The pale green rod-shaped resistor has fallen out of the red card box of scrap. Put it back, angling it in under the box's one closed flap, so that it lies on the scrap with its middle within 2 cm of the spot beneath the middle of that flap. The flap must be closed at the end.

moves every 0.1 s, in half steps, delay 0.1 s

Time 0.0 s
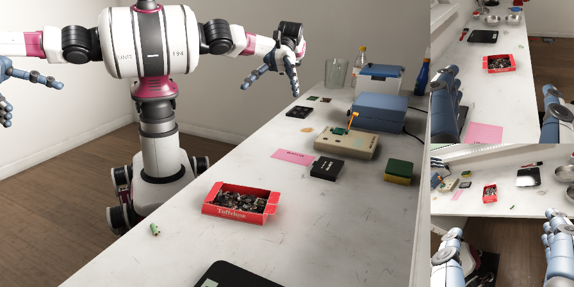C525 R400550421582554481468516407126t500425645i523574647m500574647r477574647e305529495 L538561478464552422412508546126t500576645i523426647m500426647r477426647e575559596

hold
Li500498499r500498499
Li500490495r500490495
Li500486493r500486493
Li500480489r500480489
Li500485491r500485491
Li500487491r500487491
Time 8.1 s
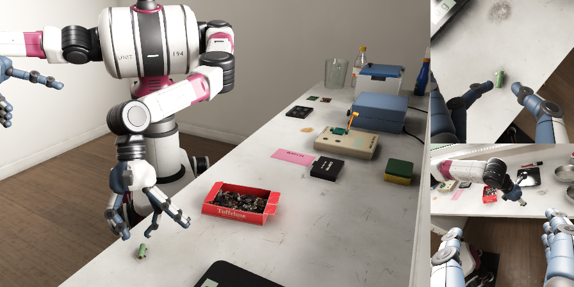C525 R400550421582554481468516407126t500425645i523574647m500574647r477574647e305529495 L459610383506590457401502490027t500523645i523398630m500478646r477398630e501549473

L506514504500508500500
L511526509500514500500e530522504
L512534505500512502500
L506532498
L502528496500502500500
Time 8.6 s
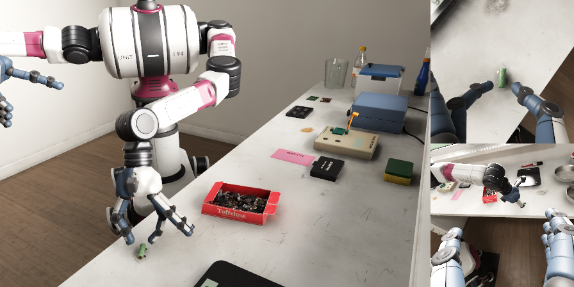C525 R400550421582554481468516407126t500425645i523574647m500574647r477574647e305529496 L461615384502590456400501497027t500523645i523398630m500478646r477398630e505552474

L500522498
hold
hold
Lt500501500
hold
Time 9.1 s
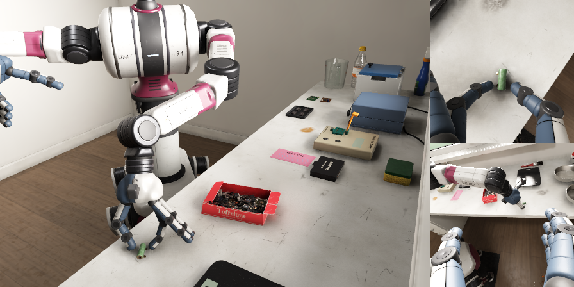C525 R400550421582554481468516407126t500425645i523574647m500574647r477574647e305528495 L460618384502590456400501498026t500522644i523398630m500478646r477398630e504554474

Lt500502501
Lt500497501m500504500
hold
Lt500496500m500504500
Lt500495500m500504500
Lm500504500
Lt500495500m500504500
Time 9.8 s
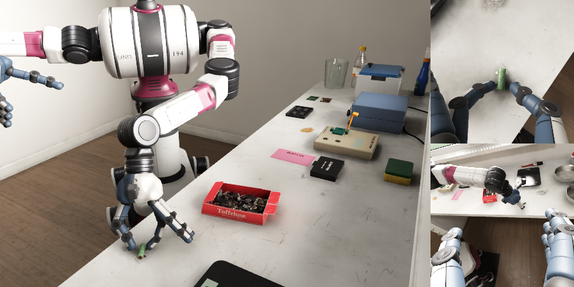C525 R400550421582554481468516407126t500425645i523574647m500574647r477574647e305529495 L460618384501590456400501498021t500521645i523398630m500483646r477398630e504554474

Lt500495500m500504500
Lt500494500m500504500
Lm500504500
Lt500494499m500505500
Lt500494499m500505500
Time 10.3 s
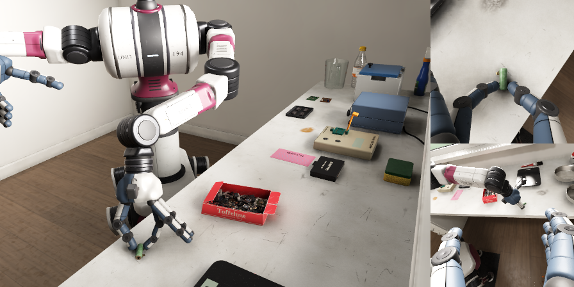C525 R399550421582554481468516407126t500425645i523574647m500574647r477574647e305529495 L460618384501590456400501498012t500518646i523398630m500488646r477398630e504554474

Lt500494499m500505500
Lt500496499i500501500m500504498r500501500
Lt500496498i500502502m500505497r500503502
L504502498i500503503r500503503
L506488498i500502502m500504498r500502501
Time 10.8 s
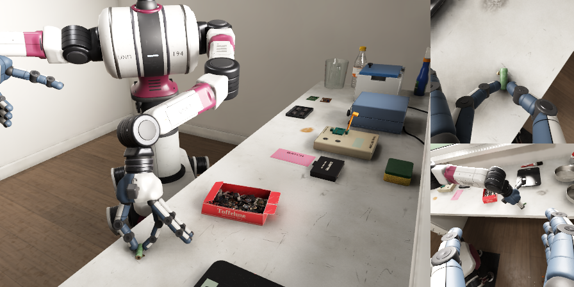C525 R400549421582554481468516407126t500425645i523574647m500574647r477574647e305529495 L460618384502590456400501498008t500516645i523401632m500491647r477401633e504554474

L506464500i500502502
L506440504r500501500
L509432509500508496500t500497499r500505503e530470498
L515434511499522492500e542472501
L521440513497532488500
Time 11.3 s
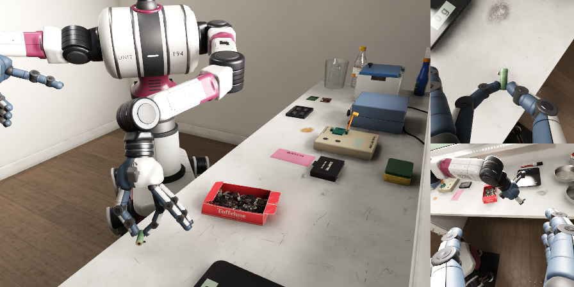C525 R399549421582554481468516407126t500425645i523574647m500574647r477574647e305529496 L462607384502590456400502500008t500516645i523403634m500490646r477405635e508549473

L525444518497536486500
L527450520499536486500
L531456520499536486500
L533460524499536486500
L536464526499536484500e553482515
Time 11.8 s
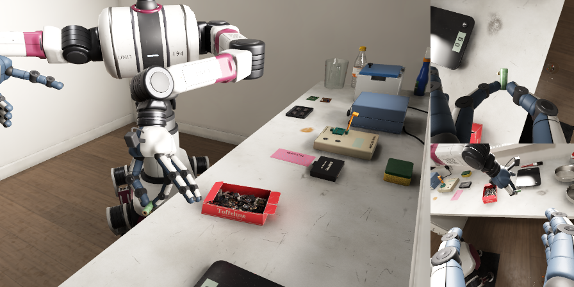C525 R400550421582554481468516407126t500425645i523574647m500574647r477574647e305529496 L468593389499588453406515530008t500516645i523403634m500490646r477409637e522540475

L538470526501536484500e551486517
L540474527501536484500e551486519
L540480529503536486500
L542484531505536486500
L544490531505536486500
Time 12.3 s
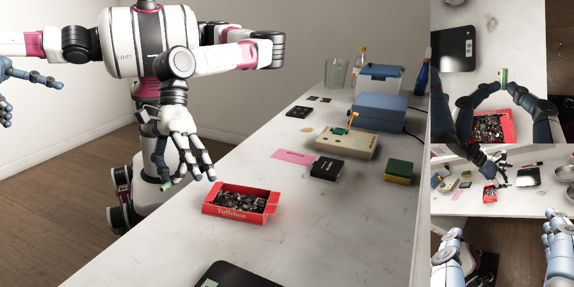C525 R400549421582554481468516407126t500425645i523574647m500574647r477574647e305528496 L478585396496589454424527559008t500516645i523403634m500490646r477409637e536536480

L546494531505538486500
L546498531507538488500e545500525
L544502531509536489500
L544508531511536491500
L544510529513536491500
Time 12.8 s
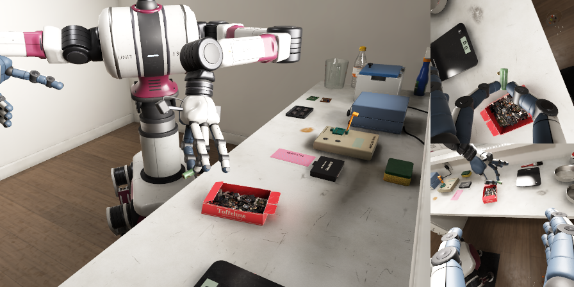C525 R400550421582554481468516407126t500425645i523574647m500574647r477574647e305529495 L491584406491592461455531584008t500516645i523403634m500490646r477409637e550533488

L542514529512538493500
L540518527512538495500e525512518
L541522525514536497500e519518515
L539524524516536499500
L535526522516536499500
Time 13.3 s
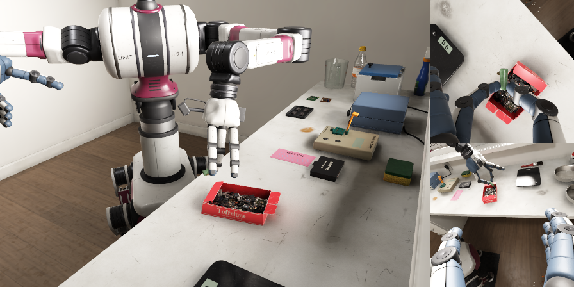C525 R400550421582554481468516407126t500425645i523574647m500574647r477574647e305529496 L501588413486596474484523596008t500516645i523403634m500490646r477409637e556535492

L533530522518536501500
L531534518520534503500
L529534516520534505500
L525534516520534507500i500501500m500505498r500501501e487526489
L521536513519532509500
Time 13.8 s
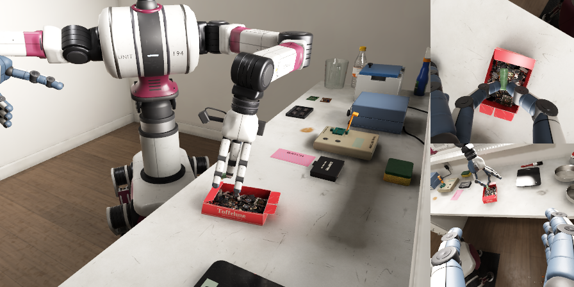C525 R400550421582554481468516407126t500425645i523574647m500574647r477574647e305528496 L509595419479598496515507599008t500516645i523403634m500490646r477409637e556539493

L515530509516524507500i500502501
L508514504508512502500i500504503
hold
L500500500500500500500
hold
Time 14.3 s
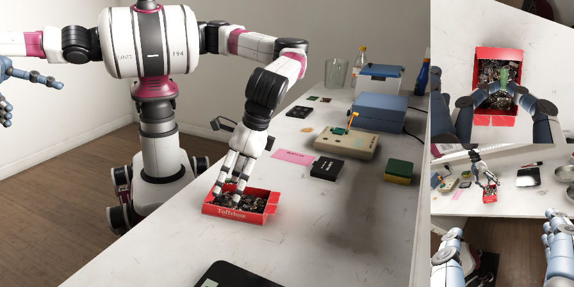C525 R400549421582554481468516407126t500425645i523574647m500574647r477574647e305529496 L512601421474596510532498595008t500516645i523408637m500490646r477410638e553543490

L500504500
L498512500
L498526502
L494532504
L492532503
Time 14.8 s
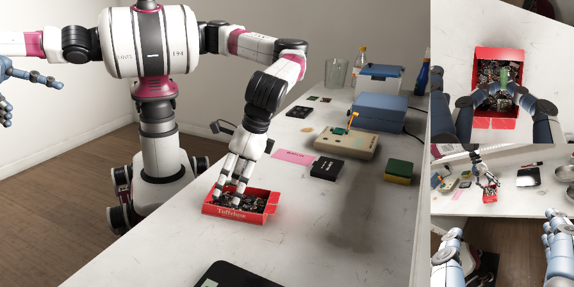C525 R400549421582554481468516407126t500425645i523574647m500574647r477574647e305529496 L512604421474596510532498595008t500516645i523409638m500490646r477410638e553544490

L488526505
L484520507500500502500
L484516505503500510500
L486514505507500518500
L488512505507500520500e498528502
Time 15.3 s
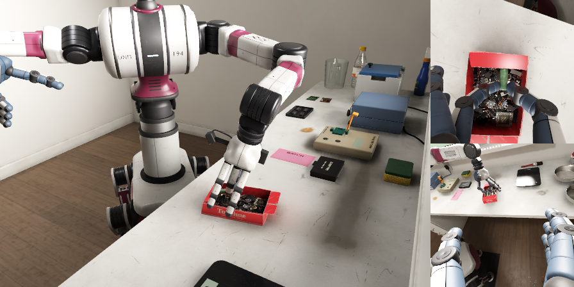C525 R400549421582554481468516407126t500425645i523574647m500574647r477574647e305529496 L508610422471595511532498595008t500516645i523409638m500490646r477410638e552547490

L490508503507500520500
L492508503507498518500
L494506502505498516500
hold
L500502500
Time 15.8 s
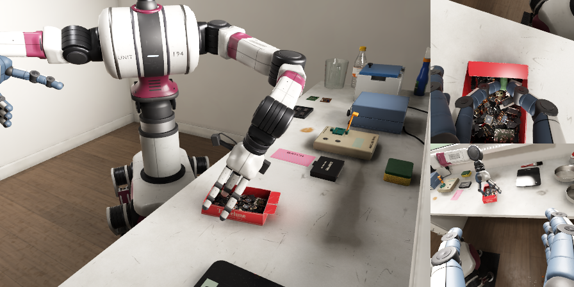C525 R400549421582554481468516407126t500425645i523574647m500574647r477574647e305529495 L506612424455588516531498595008t500516645i523409638m500490646r477410638e552553491

hold
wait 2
Lt500499500m500503499
Lt500499500m500501500
Lt500502500m500498500
Lt500503500m500497500
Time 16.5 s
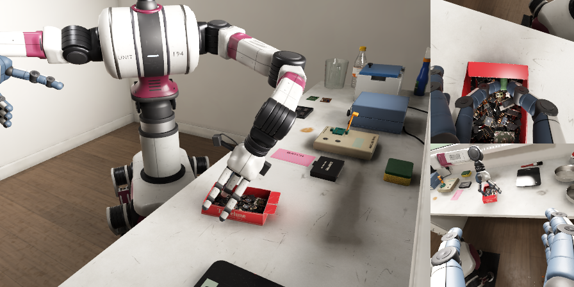C525 R400550421582554481468516407126t500425645i523574647m500574647r477574647e305529495 L506613424454587516531498595009t500516645i523409638m500490647r477410638e551553491

hold
Lt500501500i500497498m500496500r500497498
Lt500499500i500493495r500493495
Li500491493r500491493
L502494500i500493494r500492494
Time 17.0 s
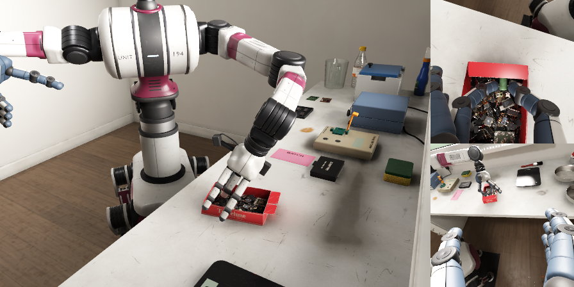C525 R400550421582554481468516407126t500425645i523574647m500574647r477574647e305529495 L506613424454587516531498595015t500518645i523406636m500486647r477407637e551553491

L504486498i500495496r500494495
L510466497i500497497
L518442493r500498498
L527420492496500498500e512462503
L535406490489498489500i500496496e523452511
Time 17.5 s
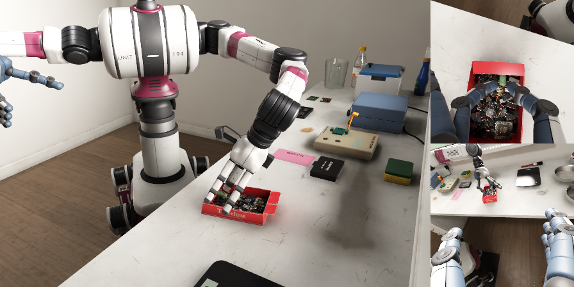C525 R400550421582554481468516407126t500425645i523574647m500574647r477574647e305529495 L508606423454587516531499595015t500517645i523400631m500485647r477398630e552549491

L529420492485498487500i500496496e523458513
L514460495i500496496e511478509
L504492498i500496496
Li500496496
Li500496496
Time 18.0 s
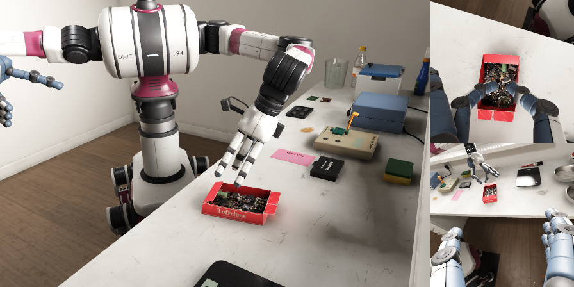C525 R400550421582554481468516407126t500425645i523574647m500574647r477574647e305528495 L513591421460591509530504595015t500517645i523402633m500485647r477398629e556542493

hold
hold
hold
Li500496496
hold
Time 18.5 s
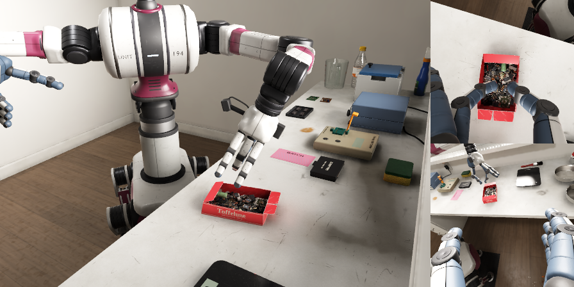C525 R400550421582554481468516407126t500425645i523574647m500574647r477574647e305528495 L513591421460591509530504595015t500517645i523402633m500485647r477398629e556542493

hold
hold
Li500496496
hold
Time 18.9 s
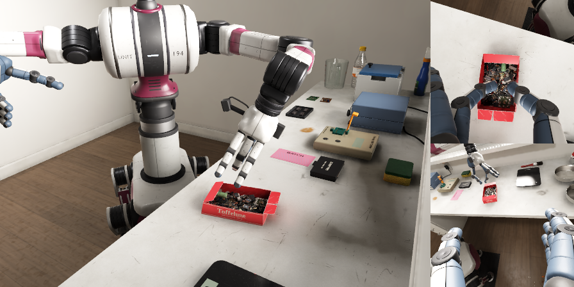C525 R400550421582554481468516407126t500425645i523574647m500574647r477574647e305528496 L513591421460591509530504595015t500517645i523402633m500485647r477398629e556542493

Li500494494
hold
hold
Li500496496
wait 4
Li500496496
hold
hold
hold
Li500496496
hold
hold
hold
Li500494494
hold
Li500496496
Li500496496
hold
Li500496496
done
